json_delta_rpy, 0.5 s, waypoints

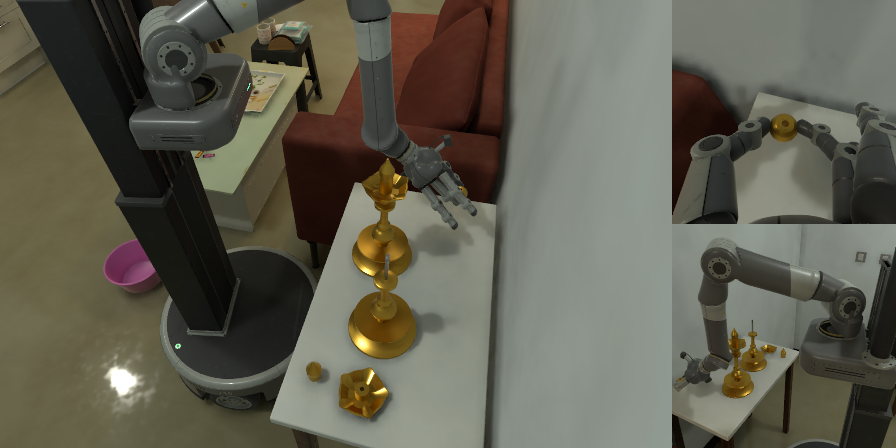R 696 57 824, 77 -7 -63, -2 -100 7, 32, tips 0 -29 175, 30 100 174, 0 26 177, -30 105 172. Base. Camera 467 -830 1672, -8 66 -74, 100 8 -4

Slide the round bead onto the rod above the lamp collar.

{"arm": {"position": {"x": -3.5, "y": -50.7, "z": 109.6}, "rotation": {"roll": -0.3, "pitch": 0.1, "yaw": -9.4}, "grip": 0.12, "thumb": {"thumb_x": 0.0, "thumb_y": 18.5, "thumb_z": -6.3}, "index": {"index_x": 0.0, "index_y": -2.0, "index_z": 1.2}, "middle": {"middle_x": 0.0, "middle_y": -26.8, "middle_z": -10.3}, "ring": {"ring_x": 0.0, "ring_y": 3.4, "ring_z": -1.9}}, "base": {"forward": 0.1, "left": 0.0, "turn_left": 0.0}}
